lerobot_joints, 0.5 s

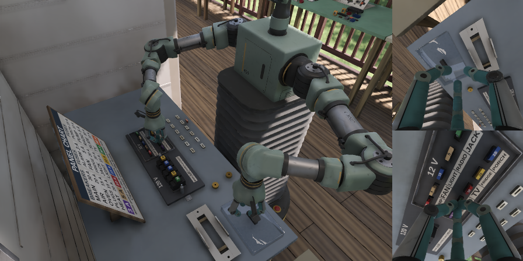R joints 78 28 -95 95 -131 97 35, 499 -114 51, 0 0 -100, -100 -7 0, 0, tips 0 -7 147, 6 4 146, -7 4 146. L joints 87 74 -89 116 -126 107 12, 403 399 159, 0 0 -100, 100 7 0, 27, tips 0 22 147, 19 -11 147, -19 -11 147. Torso joints 387. Base. Camera 726 704 901, -33 -64 -69, -89 46 -1
{"right_j1.pos": 78.1, "right_j2.pos": 27.7, "right_j3.pos": -94.7, "right_j4.pos": 95.2, "right_j5.pos": -131.2, "right_j6.pos": 97.1, "right_j7.pos": 35.4, "right_grip.pos": 0, "right_thumb_x.pos": 0.0, "right_thumb_y.pos": -7.5, "right_thumb_z.pos": 146.6, "right_index_x.pos": 6.2, "right_index_y.pos": 4.3, "right_index_z.pos": 146.0, "right_middle_x.pos": -7.1, "right_middle_y.pos": 3.7, "right_middle_z.pos": 146.0, "left_j1.pos": 87.2, "left_j2.pos": 74.0, "left_j3.pos": -89.1, "left_j4.pos": 115.6, "left_j5.pos": -125.9, "left_j6.pos": 107.1, "left_j7.pos": 11.6, "left_grip.pos": 19, "left_thumb_x.pos": 0.0, "left_thumb_y.pos": 21.9, "left_thumb_z.pos": 146.5, "left_index_x.pos": 19.1, "left_index_y.pos": -10.5, "left_index_z.pos": 147.0, "left_middle_x.pos": -18.6, "left_middle_y.pos": -10.6, "left_middle_z.pos": 146.8, "t1.pos": 387.4, "forward.pos": 0.0, "left.pos": 0.0, "turn_left.pos": 0.0}

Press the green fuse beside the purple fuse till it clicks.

{"right_j1.pos": 78.5, "right_j2.pos": 27.7, "right_j3.pos": -94.6, "right_j4.pos": 95.5, "right_j5.pos": -130.9, "right_j6.pos": 97.4, "right_j7.pos": 35.5, "right_grip.pos": 0, "right_thumb_x.pos": 0.0, "right_thumb_y.pos": -4.4, "right_thumb_z.pos": 144.3, "right_index_x.pos": 3.3, "right_index_y.pos": 2.6, "right_index_z.pos": 144.6, "right_middle_x.pos": -3.9, "right_middle_y.pos": 1.2, "right_middle_z.pos": 144.0, "left_j1.pos": 87.2, "left_j2.pos": 73.9, "left_j3.pos": -89.1, "left_j4.pos": 115.5, "left_j5.pos": -125.9, "left_j6.pos": 107.1, "left_j7.pos": 11.6, "left_grip.pos": 19, "left_thumb_x.pos": 0.0, "left_thumb_y.pos": 22.0, "left_thumb_z.pos": 146.5, "left_index_x.pos": 19.0, "left_index_y.pos": -10.5, "left_index_z.pos": 147.0, "left_middle_x.pos": -18.5, "left_middle_y.pos": -10.6, "left_middle_z.pos": 146.9, "t1.pos": 387.3, "forward.pos": 0.0, "left.pos": 0.1, "turn_left.pos": 0.0}
